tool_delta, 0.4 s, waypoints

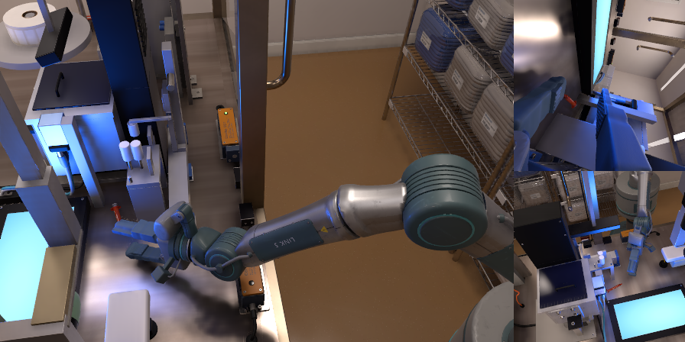R -270 762 547, -91 20 36, -15 -98 15, 54. Camera 848, 0 73 68, 100 0 0

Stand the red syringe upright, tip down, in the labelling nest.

R493511505506495545490
